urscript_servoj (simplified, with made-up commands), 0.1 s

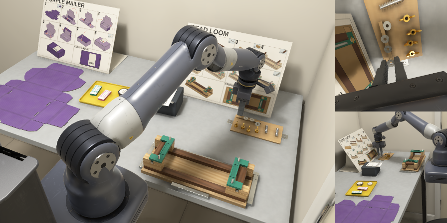R joints 25 71 40 0 69 63, 640 -268 46, -1 0 -100, -100 -4 1, 17. Torso joints 539. Base. Camera -317 -341 789, 72 28 -64, 38 -92 2
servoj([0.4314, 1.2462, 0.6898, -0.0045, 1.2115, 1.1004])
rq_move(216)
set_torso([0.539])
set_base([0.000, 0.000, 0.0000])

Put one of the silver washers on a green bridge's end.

servoj([0.4256, 1.1156, 0.8150, -0.0058, 1.2171, 0.9409])
rq_move(255)
